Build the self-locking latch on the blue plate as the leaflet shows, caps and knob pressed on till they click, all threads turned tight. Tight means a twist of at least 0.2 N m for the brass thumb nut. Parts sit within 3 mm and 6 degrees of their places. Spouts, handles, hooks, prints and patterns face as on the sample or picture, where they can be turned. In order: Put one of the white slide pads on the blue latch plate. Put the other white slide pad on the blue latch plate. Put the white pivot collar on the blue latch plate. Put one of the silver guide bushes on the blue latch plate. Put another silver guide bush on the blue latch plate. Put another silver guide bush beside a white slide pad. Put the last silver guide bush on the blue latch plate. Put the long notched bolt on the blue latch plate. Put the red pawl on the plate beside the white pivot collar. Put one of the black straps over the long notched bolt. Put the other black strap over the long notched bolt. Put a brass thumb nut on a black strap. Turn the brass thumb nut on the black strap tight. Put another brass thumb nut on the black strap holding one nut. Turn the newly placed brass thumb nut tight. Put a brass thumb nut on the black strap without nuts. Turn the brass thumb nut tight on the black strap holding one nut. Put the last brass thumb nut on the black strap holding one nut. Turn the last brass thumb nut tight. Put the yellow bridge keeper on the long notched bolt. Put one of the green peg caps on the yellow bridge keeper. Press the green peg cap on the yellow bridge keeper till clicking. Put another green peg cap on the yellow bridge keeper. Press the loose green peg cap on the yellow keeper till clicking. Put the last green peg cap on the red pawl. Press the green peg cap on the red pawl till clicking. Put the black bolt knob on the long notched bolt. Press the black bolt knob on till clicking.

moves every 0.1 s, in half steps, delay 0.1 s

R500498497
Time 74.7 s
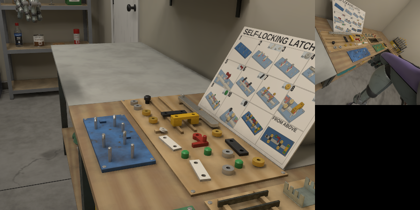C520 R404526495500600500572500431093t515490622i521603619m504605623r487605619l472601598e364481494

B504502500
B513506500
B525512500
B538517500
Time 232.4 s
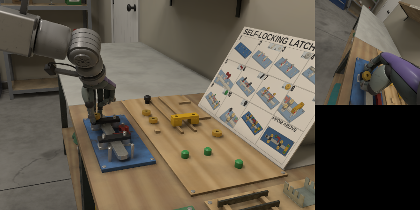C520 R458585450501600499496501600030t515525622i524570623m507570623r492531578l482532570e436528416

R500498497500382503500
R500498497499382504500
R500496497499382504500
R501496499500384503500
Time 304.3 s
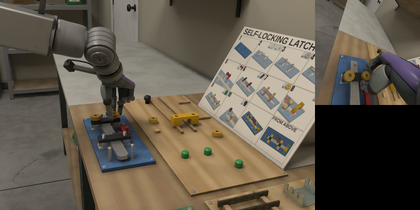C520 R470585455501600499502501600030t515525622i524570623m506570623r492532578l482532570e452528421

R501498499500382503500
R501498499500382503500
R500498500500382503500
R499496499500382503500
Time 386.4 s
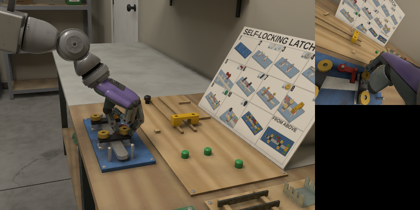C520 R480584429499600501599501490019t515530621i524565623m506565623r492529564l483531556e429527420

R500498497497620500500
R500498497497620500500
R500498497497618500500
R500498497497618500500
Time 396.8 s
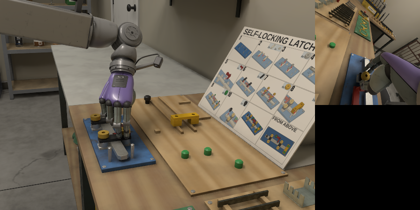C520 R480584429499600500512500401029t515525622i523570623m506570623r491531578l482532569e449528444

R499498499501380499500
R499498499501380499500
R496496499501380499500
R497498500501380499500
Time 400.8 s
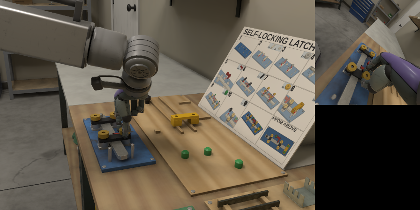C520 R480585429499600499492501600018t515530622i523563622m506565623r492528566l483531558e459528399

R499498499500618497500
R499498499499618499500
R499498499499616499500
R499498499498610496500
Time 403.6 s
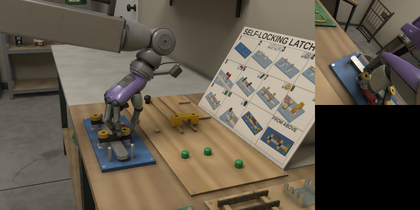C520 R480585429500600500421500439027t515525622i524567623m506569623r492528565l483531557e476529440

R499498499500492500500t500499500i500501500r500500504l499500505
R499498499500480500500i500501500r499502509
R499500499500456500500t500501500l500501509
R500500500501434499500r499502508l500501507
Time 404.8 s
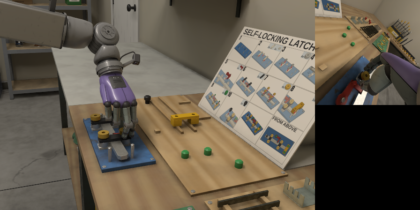C520 R480585429498600500554501416029t515525622i524570623m506569623r491531578l482532570e442528441

R496496499503380497500
R496498499503382497500
R497498497503388497500
R500496497501394499500
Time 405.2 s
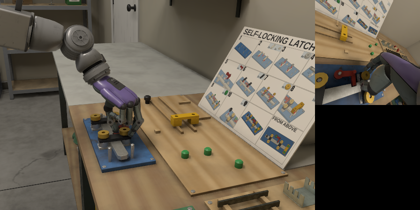C520 R480585429499600499599501488029t515525622i524570623m506569623r491531578l482532570e429527421

R500496497501400499500
R500496497504402498500
R500498497504400498500
R500498497503394500500
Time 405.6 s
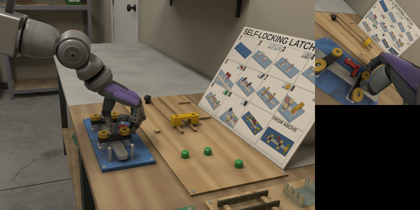C520 R480584429499600499589501545029t515525622i524570623m506569623r491531578l482532570e432527410

R500498500503386500500
R500496500504382501500
R500496500504382501500
R500498497501382501500
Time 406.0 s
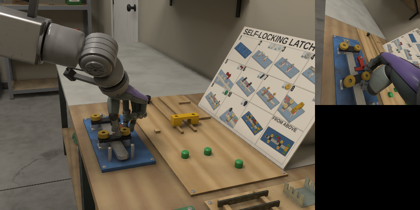C520 R480584429501600499524501597029t515525622i524570623m506569623r491531578l482532570e452528399

R500498497501382501500
R500498497500382503500
R499498499500380503500
R500500500500382503500
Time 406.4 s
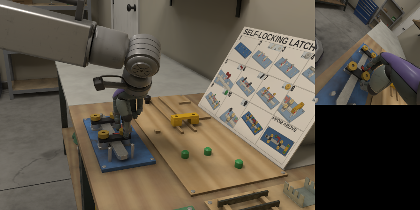C520 R480585429502600499448501586029t515525622i524570623m506569623r491531578l482532570e472528404

R500498500500384503500
R501498499500392503500
R500496500500410503500t500501500m500498500
R500496500499434501500t500505500i500497500m500494500
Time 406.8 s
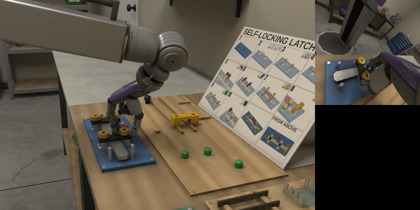C520 R480585428501600501407501537029t515525622i524570623m506569623r491531578l482532570e481529415

R499496499499456501500i500493500
R497498500499478501500i500492500m500494500
Rt499499500i500496500m500499499
Rt499501500m500498499
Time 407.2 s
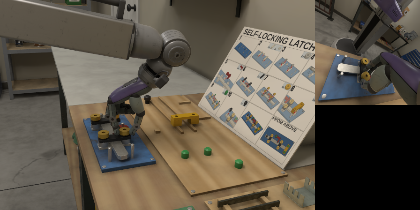C520 R480585429500600500401500511021t516528622i524563623m506565624r491531578l482532570e483529423

Rt500506498m500496498r500500499
Rt501512497i499497499m500494498r500499496l501500497
R499498499500506500500t501514496i499495499m500493498l502499496
R499498499500516500500t501512496r500499496
R499498499500536500500t501512496m500492498r500499496l502499496
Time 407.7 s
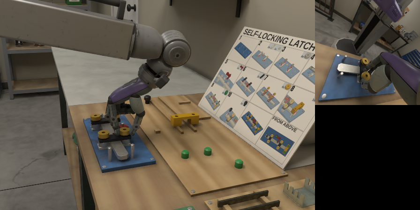C520 R480585429500600500401500514019t515529622i523563623m506564623r491531575l483532567e484529422

R499498499500560500500r500499496l501499496
R499498499500584500500m500492497r500499496
R497498500500602500500r500499496l501499496
R497498500501614499500r500499496
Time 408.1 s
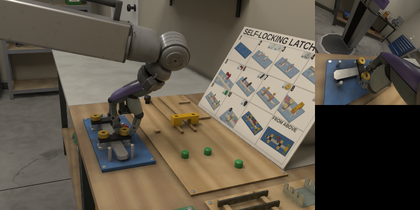C520 R480585429500600500411500546019t515530622i523563623m506564624r492530572l483530563e482529415

R499498499501618499500
R499498499500620497500r500499496l500501498
R499498499499620499500
R497498500501620499500r500500496
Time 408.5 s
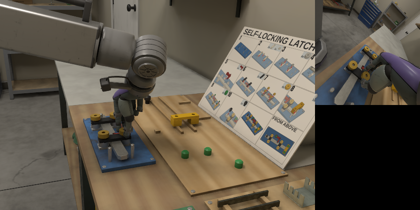C520 R480585429500600499478501597019t515530622i524563623m506564623r492528568l484530559e463528400

R499498499501620499500r500500496l500501499
R497498497500620497500
R497498497499618499500
R497498497500614497500
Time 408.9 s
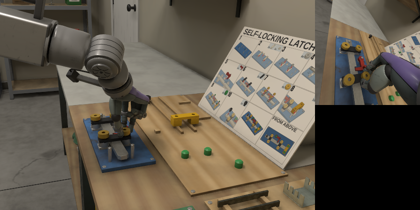C520 R480585429499600500554501584019t515530621i524563623m506565623r492528565l483531557e442528402

R499498499500608497500
R497498500497604497500
R497498500499600499500
R497498500499600499500
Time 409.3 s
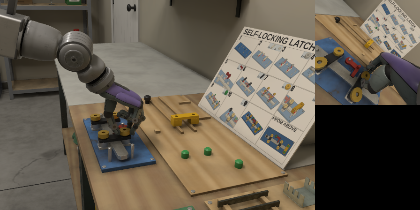C520 R480585429499600500596501528019t516531621i524564623m506565623r492528565l483531557e430527413

R499498499499604499500
R499498499496612499500
R499498499496618499500
R499496499497620500500
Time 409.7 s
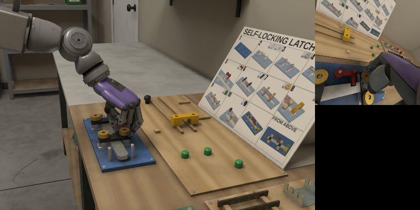C520 R480585429499600501595501468019t516531621i524564623m506565623r492528565l483531557e430527425

R500496497497620500500
R500498497499620501500
R499498499499618501500
R497496497499618501500
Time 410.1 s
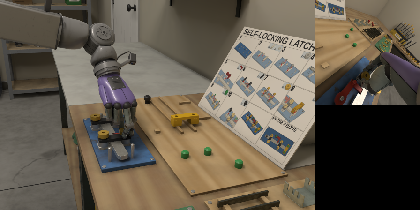C520 R480585429500600501534501406019t516530622i524563623m506564623r492528565l483531557e447528444

R497496497499618501500
R497496497499618501500
R499496499500608503500t504512497i499494499r500501498
R500498497500596503500t505511497m500495498r500500498
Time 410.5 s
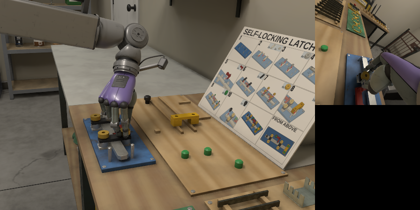C520 R480585429501600500466501406018t513530621i524563623m506562623r492528565l483531557e462529446

R501498499501574501500t504505499i500498499m500498499r500500499
R500498497500550500500t502500500i500501500m499500500r500500501
R500498497500526500500i500502500m500501500
Rt503499500i499502500
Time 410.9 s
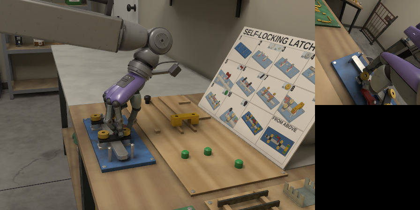C520 R480585429500600500423500436019t509529622i524563623m506564623r492528565l483531557e475529441

R501498499m500501500
Rt501499500i500503500m500502500
Rt501497500i500504500m500504500r500500499
Rm500504499
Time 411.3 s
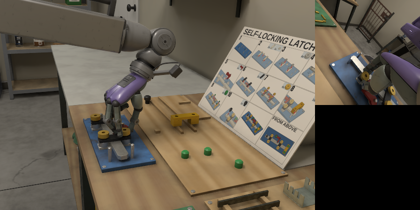C520 R480585429500600500421500439024t512527622i524566623m506566623r492529566l483531557e476529440

R499498499501496499500t501498500i500503500r500500502l500500502
R499498499501488499500t501500500m500502500r499501505l500500507
R499498499500470500500t502501500r499501506l499500505
R499498499500444500500l499501509
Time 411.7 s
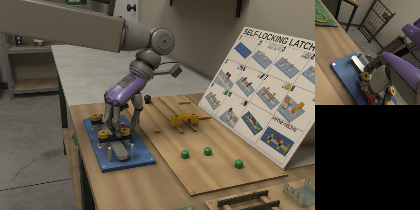C520 R480585429500600500424501435030t513525622i524570623m506569622r492529569l483531560e475529441

R497498500500420500500r500501503l499501505
R497498500500400500500r500501503l500501504
R499496501500388500500r500501503l500501502
R499496501499382499500r500501503l500501502
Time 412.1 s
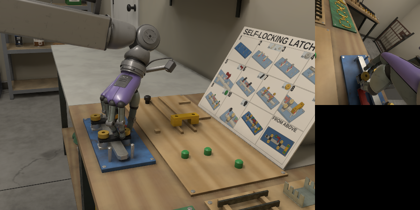C520 R480585429499600501470500405029t514525622i524570623m506570623r491530574l482532566e460529446

R497496500500382497500r500501503l500501502
R497498500500382497500l501500504
R497498500501380499500r500500502
R499496499501380499500l500500501
